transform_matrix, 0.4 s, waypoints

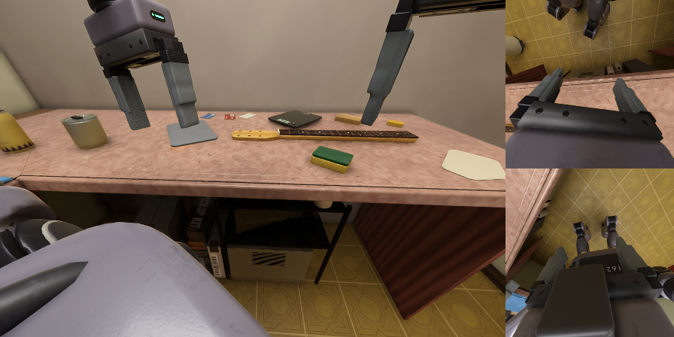R 340 21 474, 0 0 -100, 0 -100 0, 94. L 233 318 443, -4 -19 -98, -29 94 -17, 94. Camera 127 56 518, 65 53 -55, 64 -77 0
right matrix: 1.000 0.001 0.001 0.340 0.001 -1.000 0.003 0.021 0.001 -0.003 -1.000 0.474; gripper: 0.094
left matrix: -0.956 -0.290 -0.038 0.233 -0.278 0.942 -0.186 0.318 0.089 -0.167 -0.982 0.443; gripper: 0.094

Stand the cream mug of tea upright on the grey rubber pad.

right matrix: 1.000 0.001 0.001 0.340 0.001 -1.000 0.002 0.021 0.001 -0.002 -1.000 0.474
left matrix: -0.781 -0.622 -0.054 0.211 -0.528 0.705 -0.474 0.322 0.333 -0.342 -0.879 0.365
